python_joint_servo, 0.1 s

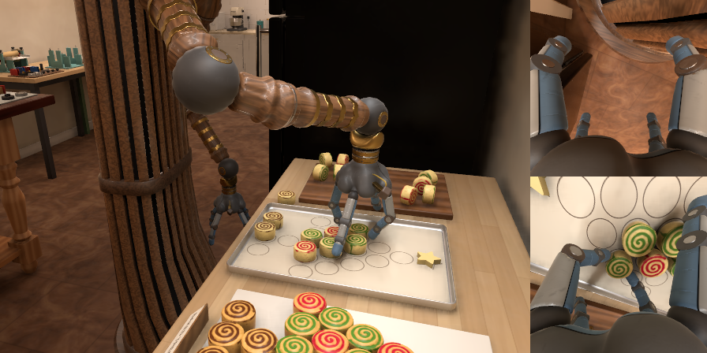R joints 63 68 -113 107 61 -76 -107, 571 -297 911, 0 0 -100, -93 36 0, 48, tips 0 -34 179, 134 0 167, 0 34 179, -132 0 169. L joints -32 -43 5 84 6 -41 86, 66 298 524, -1 0 -100, -47 -88 0, 195, tips 0 110 179, 110 0 179, 0 -110 179, -110 0 179. Torso joints 522. Base. Camera 540 -1284 1442, -19 91 -38, 98 20 0
right.servo_j([1.101, 1.179, -1.981, 1.865, 1.065, -1.324, -1.869])
right.gripper.move(0.048)
right.move_thumb(0.000, -0.034, 0.179)
right.move_index(0.134, 0.000, 0.167)
right.move_middle(0.000, 0.034, 0.179)
right.move_ring(-0.132, 0.000, 0.169)
left.servo_j([-0.561, -0.758, 0.092, 1.464, 0.101, -0.714, 1.502])
left.gripper.move(0.195)
left.move_thumb(0.000, 0.110, 0.179)
left.move_index(0.110, 0.000, 0.179)
left.move_middle(0.000, -0.110, 0.179)
left.move_ring(-0.110, 0.000, 0.179)
torso.move(0.522)
base.move(0.000, 0.000, 0.000)

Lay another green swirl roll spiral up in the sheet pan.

right.servo_j([1.097, 1.206, -1.965, 1.892, 1.090, -1.339, -1.854])
right.gripper.move(0.053)
right.move_thumb(0.000, -0.037, 0.179)
right.move_index(0.135, 0.000, 0.168)
right.move_middle(0.000, 0.037, 0.179)
right.move_ring(-0.135, 0.000, 0.167)
left.servo_j([-0.562, -0.756, 0.092, 1.461, 0.101, -0.713, 1.502])
torso.move(0.523)
